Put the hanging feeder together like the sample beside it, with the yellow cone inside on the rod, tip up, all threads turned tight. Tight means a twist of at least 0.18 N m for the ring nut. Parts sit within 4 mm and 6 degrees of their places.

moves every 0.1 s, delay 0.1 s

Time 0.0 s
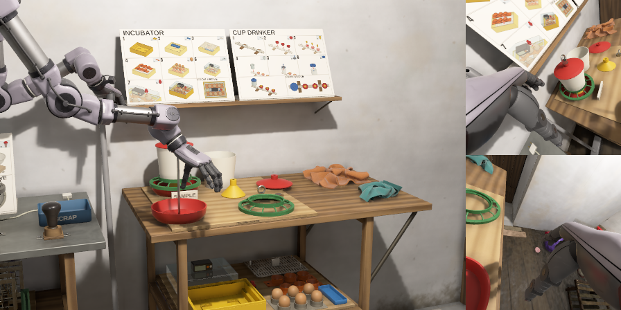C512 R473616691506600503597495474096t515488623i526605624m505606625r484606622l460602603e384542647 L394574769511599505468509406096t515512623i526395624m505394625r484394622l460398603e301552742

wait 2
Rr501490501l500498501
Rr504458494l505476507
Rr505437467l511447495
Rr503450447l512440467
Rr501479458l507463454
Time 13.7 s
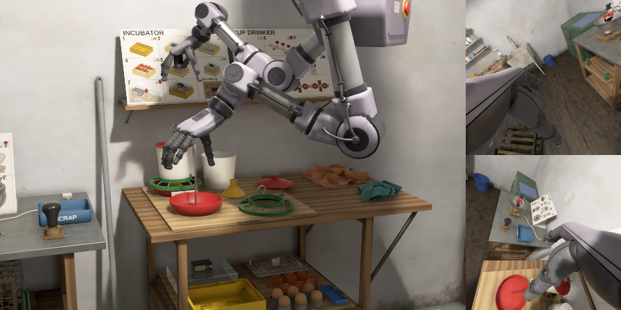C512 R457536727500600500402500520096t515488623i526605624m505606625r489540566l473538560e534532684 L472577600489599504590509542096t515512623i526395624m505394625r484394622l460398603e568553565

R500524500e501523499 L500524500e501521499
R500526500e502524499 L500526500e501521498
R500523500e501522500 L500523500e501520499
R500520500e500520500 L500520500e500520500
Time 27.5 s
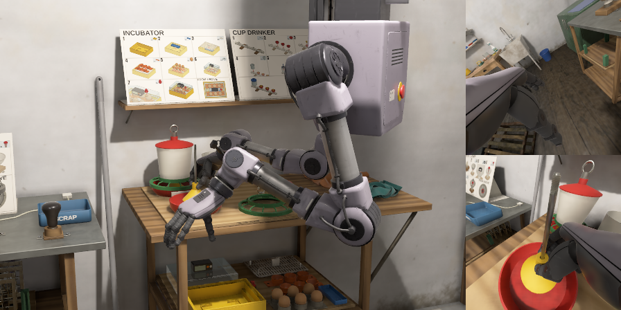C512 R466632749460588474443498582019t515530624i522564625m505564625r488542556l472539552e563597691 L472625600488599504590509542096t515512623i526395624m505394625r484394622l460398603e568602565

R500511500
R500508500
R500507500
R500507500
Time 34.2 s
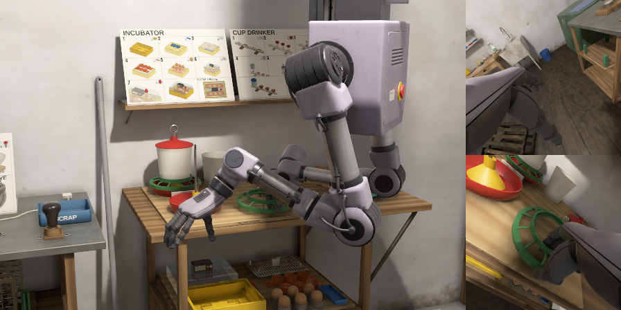C512 R534646737499600501467499594033t514523624i523572625m505569624r488541557l473539552e610604667 L472625600489599504590509542096t515512623i526395624m505394625r484394622l460398603e568602565

R493470500500497500500
R491466501500495499500
R488459501500493499500
R486454501499492500500
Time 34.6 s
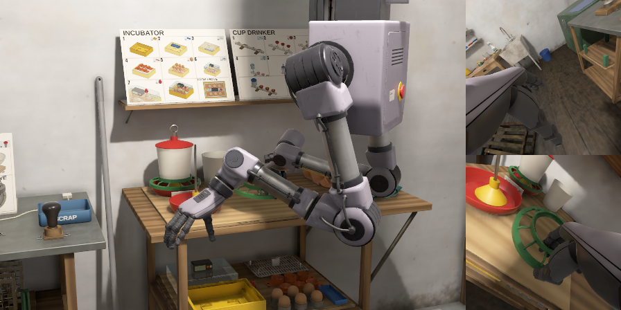C512 R530630737500600501460499592033t514523624i523572625m505569624r488542556l472539551e606604671 L472625600489599504590509542096t515512623i526395624m505394625r484394622l460398603e568602565

R485450500499492500500
R485449500499492499500
R484451500499493499500
R483451500499492499500
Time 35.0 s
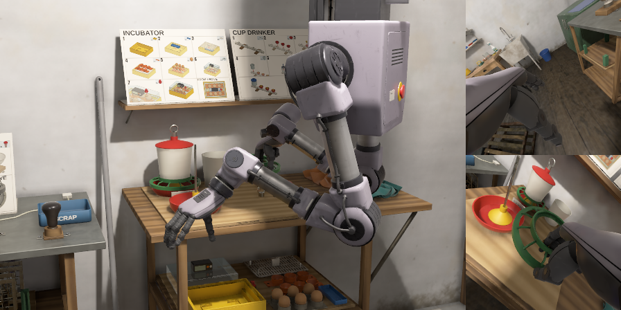C512 R524611736500600500451500587033t514523624i523572625m505569624r488542556l472539551e598605677 L472625600488599504590509542096t515512623i526395624m505394625r484394622l460398603e568602565

R478454500499491499500
R472457501499491500500
R463462501499491500500
R458469500499492499500
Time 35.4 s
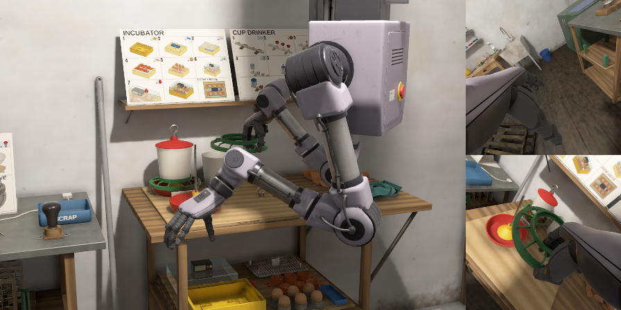C512 R512591737501600499439502579033t514523624i523572625m505569624r488542556l472539551e571601686 L472625600488599504590509542096t515512623i526395624m505394625r484394622l460398603e568602565

R454477500499492499500
R452483500500492500500
R452487500500493500500
R455491500500493500500
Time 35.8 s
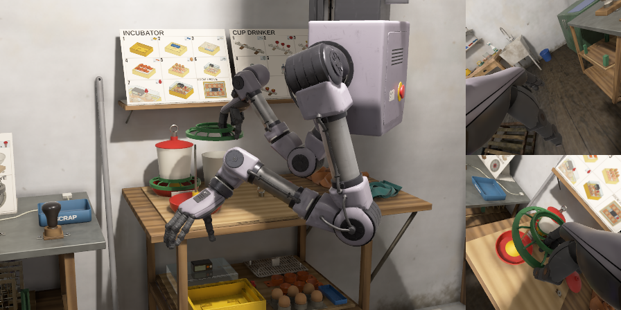C512 R494583736502600498431503573033t514523624i523572625m505569624r488542556l472539551e553594685 L472625600488599504590509542096t515512623i526395624m505394625r484394622l460398603e568602565

R464500500500494500500
R475508501500494500500
R488512500
R496512500500498501500
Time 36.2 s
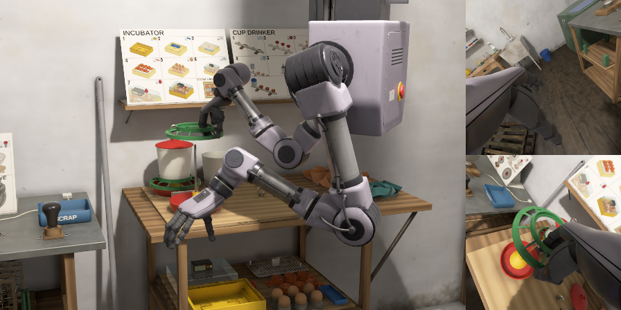C512 R480584736504600497425505566033t514523624i523572625m505569624r488542556l472539551e542588684 L472625600488599504590509542096t515512623i526395624m505394625r484394622l460398603e568602565

R500508500
Rt503513497r500501500l500501500
hold
R500500500
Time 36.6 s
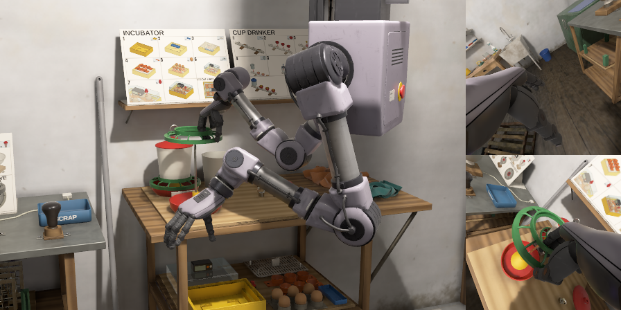C512 R480586736503600497424504565033t515523624i523572625m505569624r488543556l472540551e544589683 L472625600489599504590509542096t515512623i526395624m505394625r484394622l460398603e568602565

R500501500
R501507500
R502514501
R503521501
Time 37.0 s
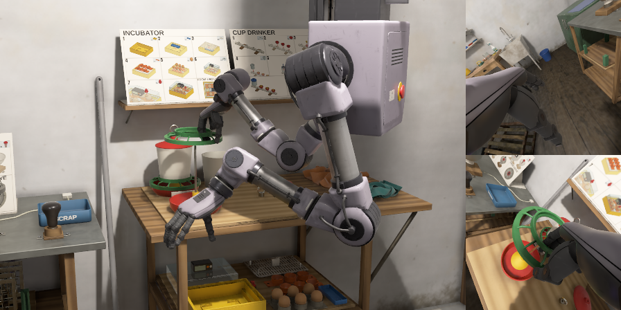C512 R480588736503600497424504565033t515523624i523572625m505568624r488543556l472540551e544589683 L472625600488599504590509542096t515512623i526395624m505394625r484394622l460398603e568602565

R503524501
R503529501
R501532501
R500535500
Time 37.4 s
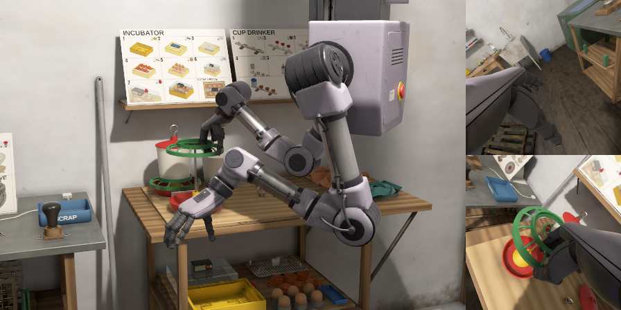C512 R481601737503600497424504565033t515523624i523572625m505568624r488543556l472540551e552594681 L472625600489599504590509542096t515512623i526395624m505394625r484394622l460398603e568602565

R500535500
R501536500
R501536500
R500537500
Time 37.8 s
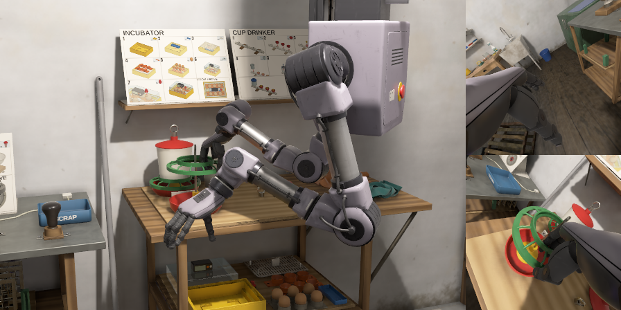C512 R481615737503600497424505565033t515523624i523572625m505568624r488543556l472540551e556597679 L472625600489599504590509542096t515512623i526395624m505394625r484394622l460398603e568602565

R500536500
R500536500
R500535500
R500529500
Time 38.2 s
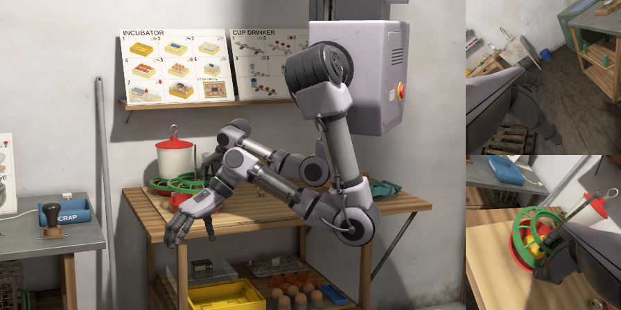C512 R481631737503600497424505565033t515523624i523572625m505568624r488543556l472540551e561599677 L472625600489599504590509542096t515512623i526395624m505394625r484394622l460398603e568602565

R500521500
R500513500
R500509500
R500507500t501513497
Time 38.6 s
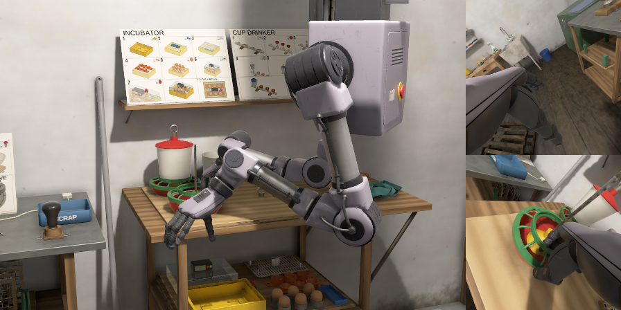C512 R481639737503600497424504565033t515523624i523572625m505568624r488543556l472540551e563600676 L472625600489599504590509542096t515512623i526395624m505394625r484394622l460398603e568602565

R500507501
R500507500
R500506500
R500503500
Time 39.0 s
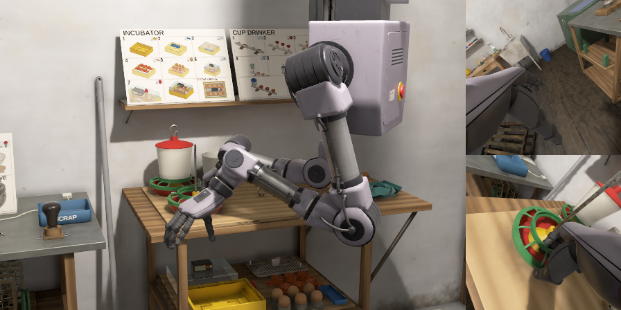C512 R481642737503600497424504565032t515523624i523572625m505568624r488543556l472540551e564600676 L472625600489599504590509542096t515512623i526395624m505394625r484394622l460398603e568602565

hold
R500501500
hold
Rt501510498i500494499
Rt500503500i500498500m500499500
R500501500500499500500t500499500i500501500m500501500
hold
Ri500501500m500502500
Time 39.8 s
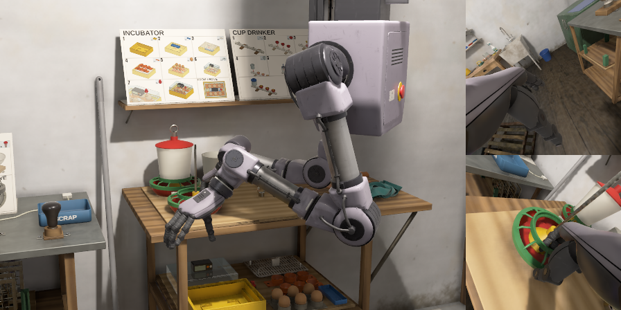C512 R481643737503600497424504565035t514521624i523574625m505569624r488543556l472540551e564600676 L472625600489599504590509542096t515512623i526395624m505394625r484394622l460398603e568602565

Rt500499500i500501500
Rt500497500i500503500m500503500
Rt500492500i501507500m500508500r500499503l500499502
R499500501500501500500t501490500i501510500m500511501r500499505l500499504
Rt501491500m500511501r500499505l500499504
R498498501r500499505l500499505
